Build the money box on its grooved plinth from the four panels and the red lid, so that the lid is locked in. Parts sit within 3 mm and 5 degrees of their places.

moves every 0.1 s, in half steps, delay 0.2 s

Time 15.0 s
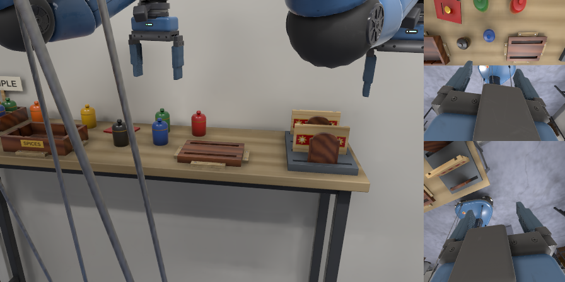C521 R587542409500600500594500466094e536506352 L470542456500600500594500466094e429507391

hold
B502500502
B507500508
B515499515
L500502504 B521499522
B526499527
B529499531
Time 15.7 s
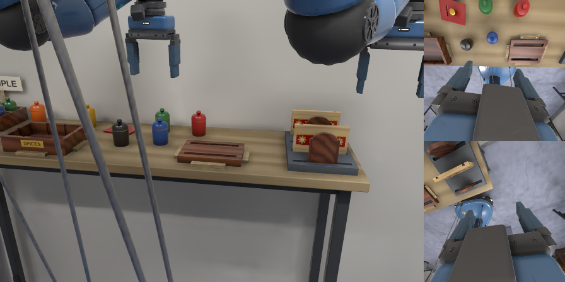C521 R586542416500600501595500469094e537506357 L467541459500600500595500469094e429507393

R499500503 B531499532
B530499531
B526499528
B521499523
B516499517
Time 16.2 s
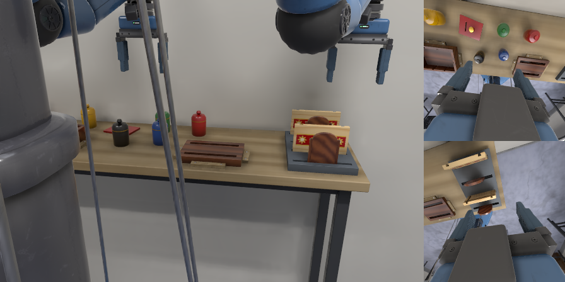C521 R580542448500600500598500480094e538506381 L457542476500600500598500480094e426507405

B509500510
hold
hold
hold
hold
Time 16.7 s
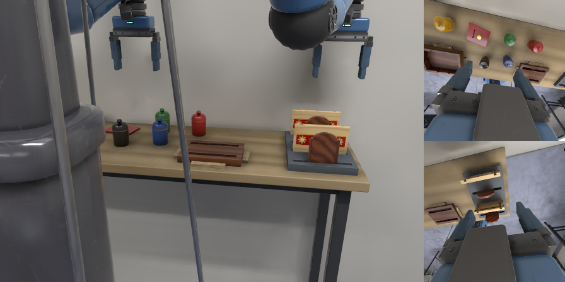C521 R576542459500600500599500485094e537506393 L453542482500600500599500485094e424507410

hold
hold
hold
hold
hold
